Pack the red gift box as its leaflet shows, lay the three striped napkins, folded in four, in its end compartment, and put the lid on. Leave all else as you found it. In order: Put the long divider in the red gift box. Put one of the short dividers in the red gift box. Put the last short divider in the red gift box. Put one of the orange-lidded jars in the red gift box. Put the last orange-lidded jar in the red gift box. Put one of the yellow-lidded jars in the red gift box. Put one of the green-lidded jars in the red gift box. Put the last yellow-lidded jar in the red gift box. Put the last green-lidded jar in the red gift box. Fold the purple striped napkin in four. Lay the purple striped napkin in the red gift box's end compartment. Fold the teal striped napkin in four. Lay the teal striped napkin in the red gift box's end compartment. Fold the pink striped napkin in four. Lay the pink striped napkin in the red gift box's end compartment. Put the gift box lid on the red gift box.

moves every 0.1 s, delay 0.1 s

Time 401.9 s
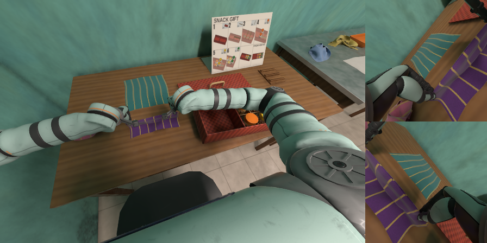C559 R497620336501600500459501591000t511531606i515541605m504540606e582577318 L449620321500600500520500402000t513471606i516460605m504459605e390569259 E483552

R497509509 L497508509
R497508509 L497508509
R497507510 L497508510
R497508510 L497508510
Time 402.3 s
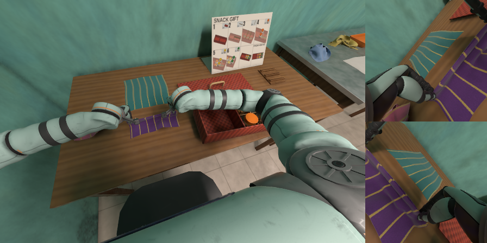C559 R496624340501600500459501591000t511531606i515541605m504540606e581579317 L448625325500600500520500402000t513471606i516460605m504459605e391571259 E483552

R498508510 L497508509
R498508509 L497508509
R497508509 L497507509
R498506508 L497506508
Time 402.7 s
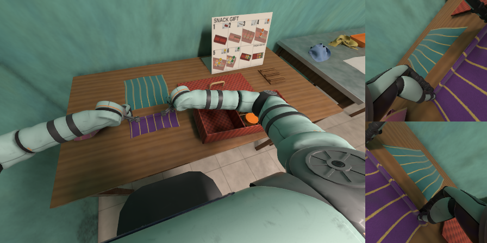C559 R494629345501600500459500591000t511531606i515541605m504540606e579580317 L446629330500600500520500402000t513471606i516460605m504459605e393574260 E483552

R498505506 L497506507
R499504505 L498504505
R499503504 L499502503
L499501501
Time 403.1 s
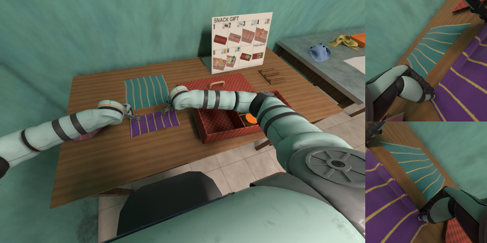C559 R493632348500600500459500591000t511531606i515541605m504540606e577581317 L445632333500600500520500402000t513471606i516460605m504459605e394575261 E483552

hold
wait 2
Rt503517494i502491496m500497497 Lt501483494i500508496m500502498
Rt502505498i503501500m499506500 Lt500494497i501497500m499493500
Rt501492499i502515501m500515500 Lt500506499i501484501m500487500
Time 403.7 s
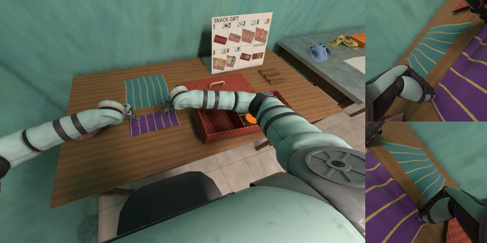C559 R493632349500600500459500591000t512531606i515541605m504540606e577582317 L445632333500600500520500402000t513472606i517460605m504459605e394575261 E483552

Rt500487499i500519501m500518501 Lt500511499i501480501m500485500
Rt500486500i500519500m500514500 Lt500513500i501482500m500486500
Rt500492500i500509499m500508500 Lt500508500i500491500
Lt500503500
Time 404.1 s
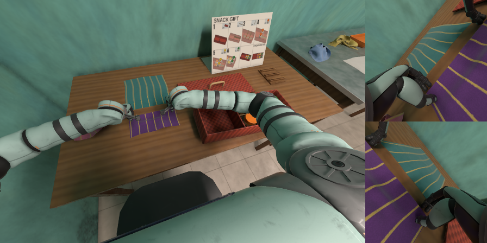C559 R493632349500600500459500591024t512521605i517558606m503557606e577582317 L445632333500600500520500402024t513479605i518442606m504444605e394575261 E483552

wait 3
L501498499
hold
R501497499 L500497499
hold
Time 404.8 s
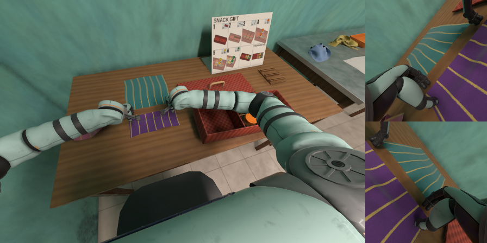C559 R493632349500600500459500591030t513518605i518561605m503561606e577582317 L445632333500600500520500402031t513482605i518439606m503439605e394575261 E483552

R500497499 L500497499
R500497499 L501496499
R500495499 L501495500
R500494499 L500494500
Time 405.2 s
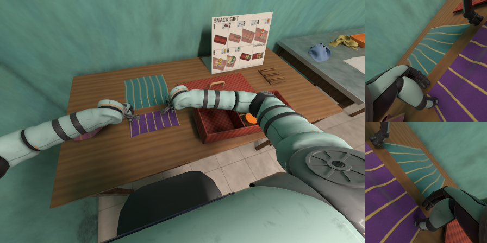C559 R493631349500600500459500591030t513518605i518561605m503561606e577581317 L445631333500600500520500402031t513482605i518439606m503439605e394575261 E483552

R500492499 L500493499
R501489499 L500490498
R501488499 L500488499
R500487499 L501486499
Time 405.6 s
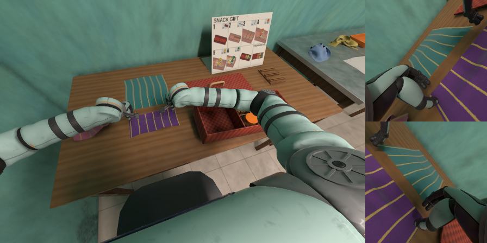C559 R493628349500600500459500591030t513518605i518561605m503561606e578580318 L445628333500600500520500402031t513482605i518439606m503439605e394573261 E483552

R500486500 L501486499
R500486499 L500487499e498491503
R500488499 L500488499
R500491499 L500491499
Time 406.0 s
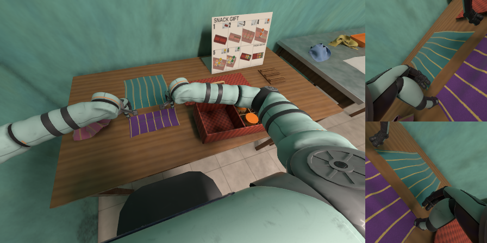C559 R493622349500600500459500591030t513518605i518561605m503561606e578577319 L445622333500600500520500402031t513482605i518439606m503439605e393570262 E483552

R500494499 L500494500
hold
L501498499
hold
hold
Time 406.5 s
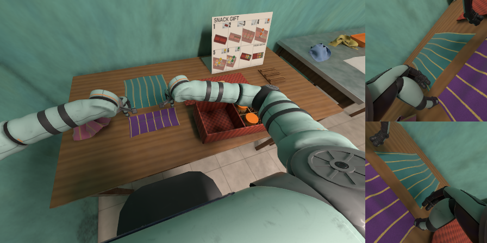C559 R493620349500600500459500591030t513518605i518561605m503561606e578576319 L445621333500600500520500402031t513482605i518439606m503439605e393568262 E483552

R500498499500499500500t500495500i500505501m500505500 L499498498500501500500t500504500i500495500m500495500
R499498498500497500500t500493500i500507501m500507500 L498497498500502500500t500508500i500492500m500492500
R498498497500495500500i500506500 L498497498500503500500t500507500
R498498496500494500500 L497497498500504500500
R498498496500493500500 L496497498500504500500
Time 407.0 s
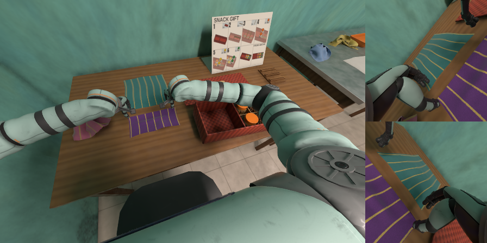C559 R493620348501600500455500590041t512512605i518567606m503566606e578576319 L445620333500600500517500401043t513488605i518432606m503433605e392568262 E483552

R497498496500492501500 L496496497500505500500
R496498495500491501500 L496495497500506500500
R496498495500490500500 L495495497500506500500
R496498495500489500500 L495495497500507500500
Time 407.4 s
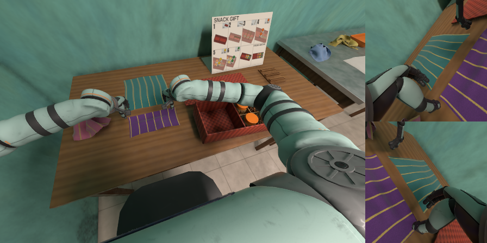C559 R491620347500600500445500583044t512511605i518568605m503567606e579576319 L443619332500600500509500400046t513490605i518431606m503431605e389566259 E483552

R496498495500489500500 L495495497500507500500
R496498495500489500500 L495495497500507500500
R496499495500489500500 L495495497500507500500
R496498495500489500500 L495495497500506500500
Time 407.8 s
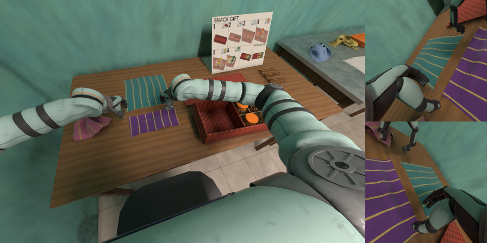C559 R489620345500600500431500573044t512511605i518568605m503567606e580575319 L440618331500600500499500400046t513490605i518431606m503431605e387564256 E483552

R496498495500489501500 L494495497500506500500
R496498495500489501500 L494496497500507500500
R496498495500489500500 L495496497500507500500
R496498495500489500500 L495495497500507499500
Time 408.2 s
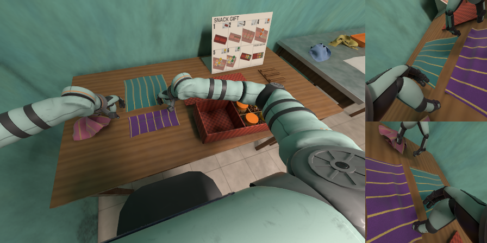C559 R487620343500600500420500560044t512511605i518568605m503567606e580574320 L438616330500600500488500401046t513490605i518431606m503431605e384562253 E483552

R496498495500489500500 L495495498500507499500
R496498494500489500500 L495495497500507500500
R496499494500489500500 L496495497500507500500
R496500494499489500500 L496496497500507500500
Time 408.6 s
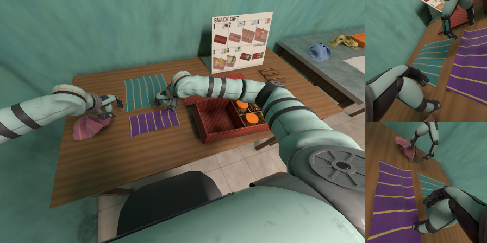C559 R485620341500600500411500545044t512511605i518568605m503567606e580573320 L435615329500600500477500403046t513490605i518431606m503431605e382560250 E483552

R495501494499489500500e495495503 L495496497500506500500
R494501494500489500500e494497502 L496496497500506500500
R494502494500489500500 L496496496500507500500
R495502494500489501500 L496496496500507500500
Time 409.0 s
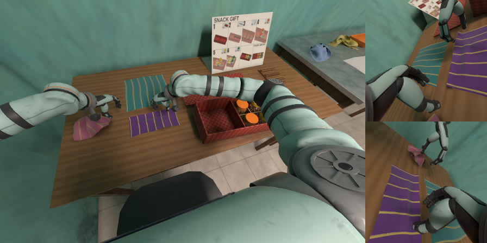C559 R483621339500600500404500529044t512511605i518568605m503567606e578572321 L433614329500600500468500405046t513490605i518431606m503431605e381558248 E483552

R495502494500489501500 L496496497500507500500
R494502494500489500500 L496496497500507500500
R494502494500489500500 L496496497500507500500
R494502494500489500500 L496496497500507500500
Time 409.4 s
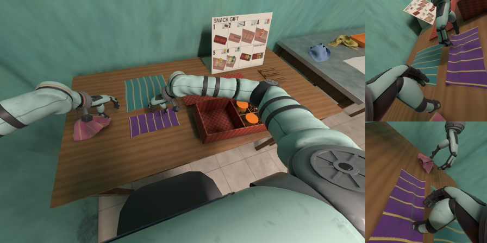C559 R480623336500600500401500512044t512511605i518568605m503567606e575573321 L431613327500600500457500410046t513490605i518431606m503431605e380557246 E483552

R494502494500489500500 L496495497500507500500
R495502493500489500500 L497496497500507500500
R495502493500489500500 L498497497500506500500
R495502494500489500500 L498498497500506500500
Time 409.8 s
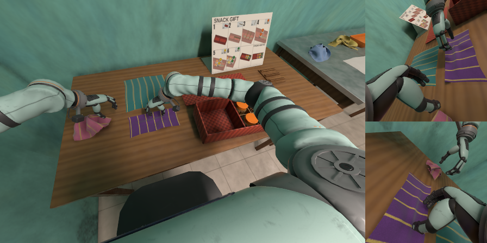C559 R477624334500600500400500494044t512511605i518568605m503567606e571574322 L429611327500600500447500415046t513490605i518431606m503431605e379556245 E483552

R495502494500489500500 L499498497500507500500e500498501
R495502494500490501500 L500498497500506500500
R496502495500492501500 L500499497500505500500
R497506496500494500500 L500499497500505500500
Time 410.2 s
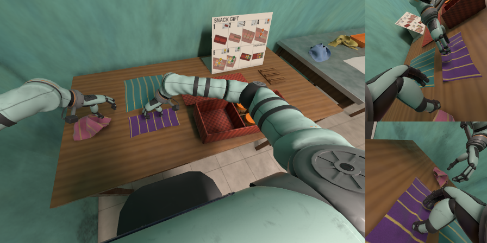C559 R475626331500600499403500478044t512511605i518568605m503567606e568575321 L428611326501600500440500420046t513490605i518431606m503431605e379555244 E483552

R498510497500495500500 L500498498500504501500
R499511498 L501498498500503501500
R500511499 L501498498500503500500
R501508499501500500500
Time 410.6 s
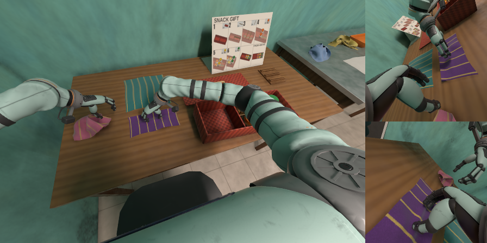C559 R473630330500600499404500470044t512511605i518568605m503567606e565578320 L428611325500600500435500424046t513490605i518431606m503431605e379555244 E483552

R501505499 L501499499500501500500
R501502499 L501499499500501500500
hold
hold
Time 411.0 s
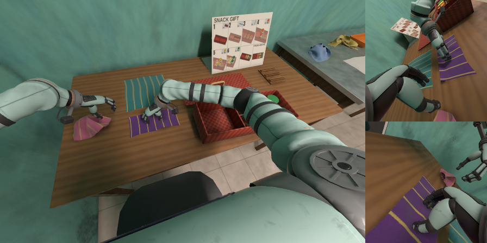C559 R473633330500600500405500470044t512511605i518568605m503567605e564580320 L428611325500600500433500426046t513490605i518431606m503431605e379555244 E483552

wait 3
L502498500
hold
Rm500501499 L501498499
hold
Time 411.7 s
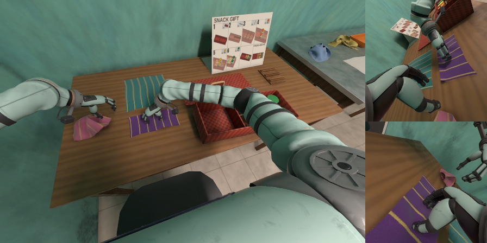C559 R473633330500600500404500470044t513511605i518568605m503568605e564580320 L428611325500600500433500426046t513490605i518431606m503431605e379555244 E483552

R501499499t500504500i500497500m500497500
R501500499t500505500i500495500m500496501
Rt500505500m500496501
R501501499t500505500i500495500m500495500
Rt500505500i500495500m500495500
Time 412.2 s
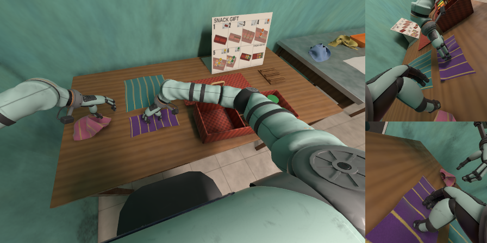C559 R473633330500600500404500470037t512515605i518564605m503564605e564580320 L428611325500600500433500426046t513490605i518431606m503431605e379555244 E483552

Ri500495500m500495500
Rt500505500i500495500m500495500
Rt500505500i500495500m500495500
Rt500506500i500495500m500495500
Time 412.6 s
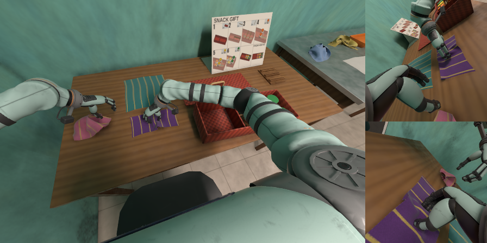C559 R473633330500600500404500470028t512517605i518558605m503558605e564580320 L428611325500600500433500426046t513490605i518431606m503431605e379555245 E483552

Rt500506500i500495500m500495500
Rt500507500i500495500m500495500
Rt500507499i500494500m500495500
Rt501507499i500494500m500495500
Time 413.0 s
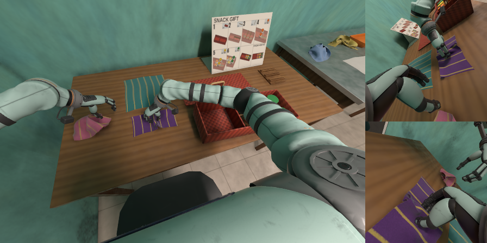C559 R473633330500600500404500470018t512522605i518553606m503553605e564580320 L428611325500600500433500426046t513490605i518431606m503431605e379555245 E483552

Rt501507500i500494500m500495500
Rt500505500i500494500m500495500
Rt500505500i500494500m500495500
Rt500507500i500493499m500494500
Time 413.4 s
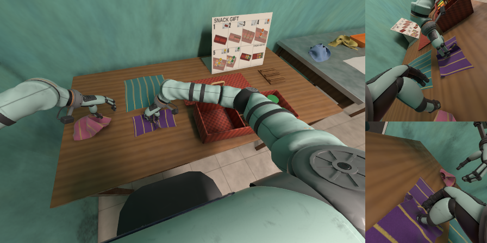C559 R473633330500600500404500470006t513528605i518547606m503547606e564580320 L428611325500600500433500426046t513490605i518431606m503431605e379555245 E483552

Rt500507500i500492498m500494500
Rt500505499m500494499
Rt500508498m500497499
Rt501514496i499491497m501495498
Rt502519494i498488495m501494497
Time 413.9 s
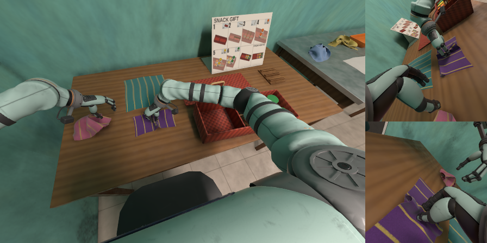C559 R473633330500600500404500470000t513530606i519543606m503543606e564580320 L428611325500600500433500426046t513490605i518431606m503431605e379555245 E483552

Rt502520493i498487495
hold
hold
Rt501521493m500493496
hold
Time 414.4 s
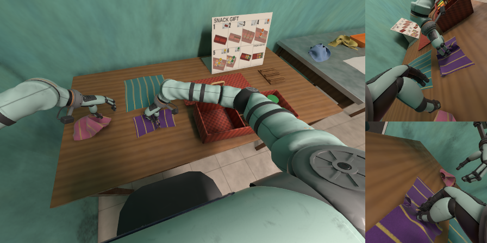C559 R473633330500600500404500470000t513530606i521541605m504543606e564580320 L428611325500600500433500426046t513490605i518431606m503431605e379555245 E483552

hold
R502499500
R502496500
R501493499
R501490499
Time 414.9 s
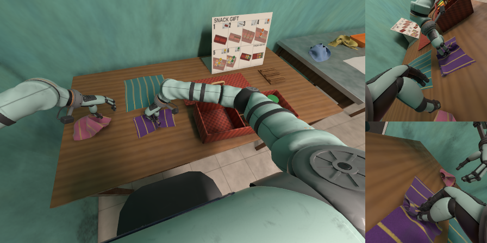C559 R473633330500600500405500470000t512530606i520540605m503543606e565579320 L428611325500600500433500426046t513490605i518431606m503431605e379555244 E483552

R501488499
R501487499
R501488499
R501488499
